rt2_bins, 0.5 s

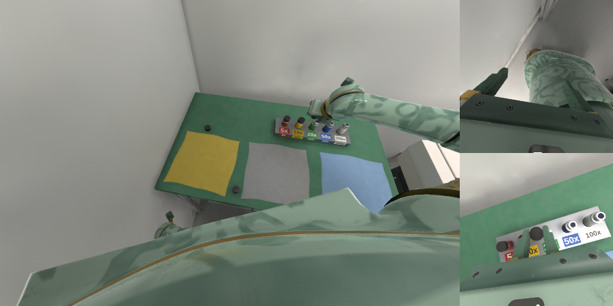R 465 -457 886, 50 -29 -81, -50 -87 0, 26. L 178 183 560, 0 1 -100, 0 -100 -1, 110. Base. Camera 130 -16 1352, 46 -12 -88, -24 -97 0

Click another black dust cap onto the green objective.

0 122 116 116 128 128 122 254 128 128 128 128 128 128 0 128 128 128
